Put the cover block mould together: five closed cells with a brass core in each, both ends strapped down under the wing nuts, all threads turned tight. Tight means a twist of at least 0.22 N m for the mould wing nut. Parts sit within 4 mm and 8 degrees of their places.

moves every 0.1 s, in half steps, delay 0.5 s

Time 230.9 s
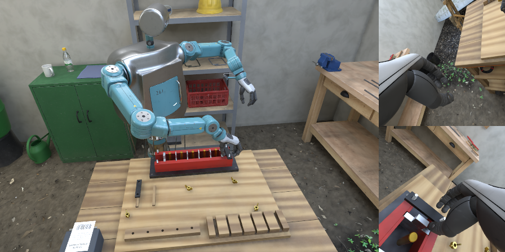C533 R544685479500600505599500512036t516521624i522572626m505572625e451623454 L576658557500600500426500567023t515472624i522434625m505434625e552609646

R411490459499500498500e417484452
R404506458t500501500
R400518459498500501500
R402520459
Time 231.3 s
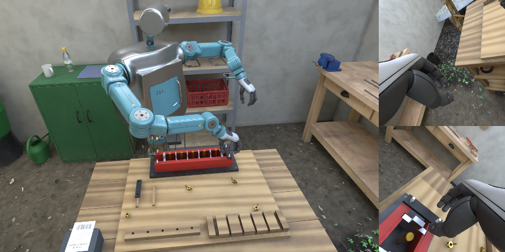C533 R542679479500600505599500512039t515520624i521573626m504573625e450621453 L576658557500600500426500567023t515472624i522434625m505434625e552609646

R402520459
R402518457498502501500
R402520457
R402520457
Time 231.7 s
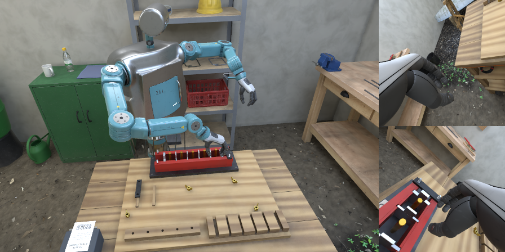C533 R521678470501600504599499512038t515520624i521573626m504573625e428618442 L576658556500600500426500567023t515472624i522434625m505434625e552608646

R402520459
R404520458498500501500e411472509
R404520458
R403518456
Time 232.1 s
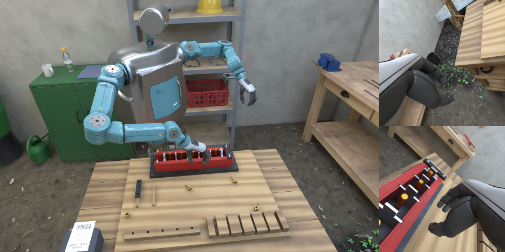C533 R500682461501600503599499510038t515521624i521573626m504573625e407617440 L576658557500600500426500567023t515472624i522434625m505434625e552608646

R400520458
R402520457498502501500
R402520459
R404520458
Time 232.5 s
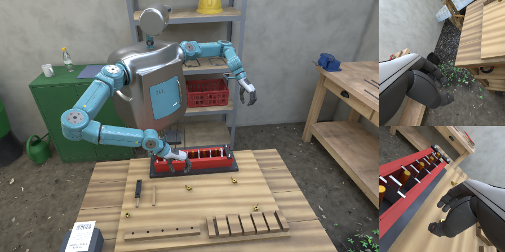C533 R482686453501600502599499511038t515521624i521573626m504573625e392614441 L576658557500600500426500567023t515472624i522434625m505434625e552608646

R409518458498500501500
R417516463
R439516474
R463514483
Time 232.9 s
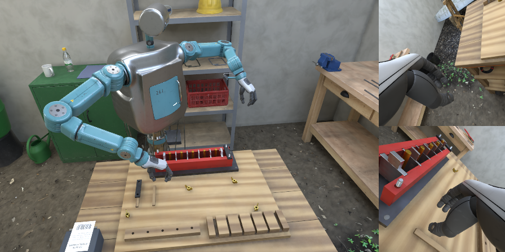C533 R461690444501600501600499510038t515521624i521573626m504573625e376609446 L576658557500600500426500567023t515472624i522434625m505434625e552608646

R484508492
hold
hold
hold
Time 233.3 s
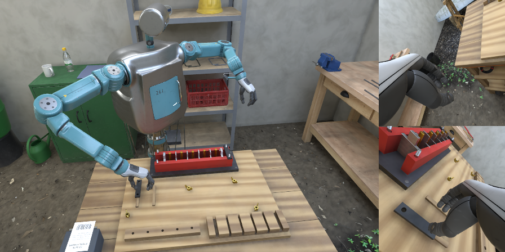C533 R441694436501600500600499509038t515521624i521573626m504573625e364603453 L576658557500600500426500567023t515472624i522434625m505434625e552609646

R501510502t500505500i500493500m500495500
R501520502498502501500
R501524502t500505500i500493500m500495500
R500522500t500505500i500493500m500495500
R500514500t500504500i500493500m500495500
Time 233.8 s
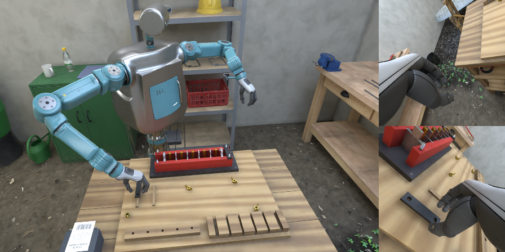C533 R439695435501600500600499509038t515521624i521573626m504573625e364603453 L576658557500600500426500567023t515472624i522434625m505434625e552609646

Rt500504500i500493499m500495500
Rt499500500i500498499m500495500
R500502500m500495500
Rm500497500
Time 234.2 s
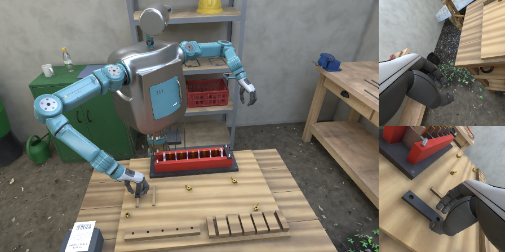C533 R439698435500600499600500508027t515525624i521567626m504568625e365604452 L576658557500600500426500567023t515472624i522434625m505434625e552609646

Rt501511498i500493499m500499499
Rt502520495i500489497m501497498
Rt503525492i499485495m501494497
Ri499485494
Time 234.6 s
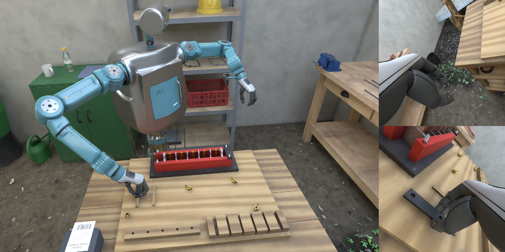C533 R439700435500600499600500508020t515527625i521562626m504563625e366605452 L576658557500600500426500567023t515472624i522434625m505434625e552609646

Rt503524492i499484494m500492497
R500496500
R500492500
R500486500
